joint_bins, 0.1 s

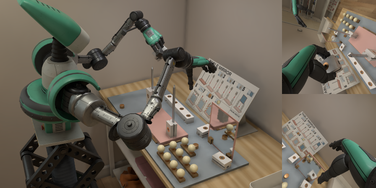R joints 80 70 -47 113 71 -67 19, 547 -268 416, 34 0 -94, 89 33 32, 96, tips 15 -12 123, 21 106 124, 4 106 125, -13 107 122, -28 104 102. L joints 67 25 -22 94 71 -99 -59, 558 125 380, 47 0 -88, 5 100 2, 41, tips 15 -18 124, 24 -74 125, 6 -74 125, -10 -43 56, -22 -42 51. Torso joints 266. Base. Camera -158 -1273 1026, 35 80 -49, 91 -41 -2

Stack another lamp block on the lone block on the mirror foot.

128 128 128 128 128 128 128 255 128 128 128 128 128 128 128 128 128 128 128 128 128 128 128 119 126 120 150 108 145 133 72 128 128 128 128 128 128 128 128 128 128 128 128 128 128 128 128 128 128 128
